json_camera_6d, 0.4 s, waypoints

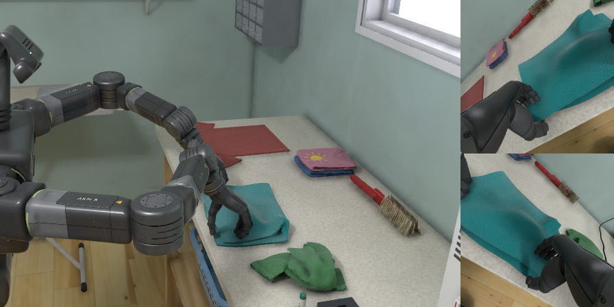R -12 195 1425, -16 92 36, 95 4 32, 50, tips 15 14 125, 21 79 125, 4 79 125, -12 80 121, -27 82 109. L -67 105 1623, -17 92 36, -94 -5 -32, 50, tips 15 -14 124, 21 -79 126, 4 -79 126, -12 -80 122, -28 -82 109. Base. Camera 1638, 3 -91 -40
{"right": {"position": [-0.012, 0.195, 1.425], "rotation": [-0.277, -0.394, 0.876, 0.947, 0.044, 0.320], "gripper": 0.050, "thumb": [0.015, 0.014, 0.125], "index": [0.021, 0.079, 0.125], "middle": [0.004, 0.079, 0.125], "ring": [-0.012, 0.080, 0.121], "little": [-0.027, 0.082, 0.109]}, "left": {"position": [-0.067, 0.105, 1.623], "rotation": [0.279, 0.393, -0.876, -0.945, -0.050, -0.324], "gripper": 0.050, "thumb": [0.015, -0.014, 0.124], "index": [0.021, -0.079, 0.126], "middle": [0.004, -0.079, 0.126], "ring": [-0.012, -0.080, 0.122], "little": [-0.028, -0.082, 0.109]}, "base": [0.000, 0.000, 0.000]}

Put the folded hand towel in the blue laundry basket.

{"right": {"position": [-0.051, 0.200, 1.417], "rotation": [-0.277, -0.394, 0.876, 0.945, 0.055, 0.323], "gripper": 0.049, "thumb": [0.015, 0.014, 0.125], "index": [0.021, 0.080, 0.126], "middle": [0.004, 0.078, 0.125], "ring": [-0.012, 0.080, 0.121], "little": [-0.027, 0.083, 0.109]}, "left": {"position": [-0.111, 0.110, 1.617], "rotation": [0.279, 0.396, -0.875, -0.943, -0.061, -0.328], "gripper": 0.049, "thumb": [0.015, -0.015, 0.124], "index": [0.020, -0.075, 0.125], "middle": [0.004, -0.081, 0.126], "ring": [-0.012, -0.079, 0.122], "little": [-0.028, -0.082, 0.109]}, "base": [0.000, 0.000, 0.000]}
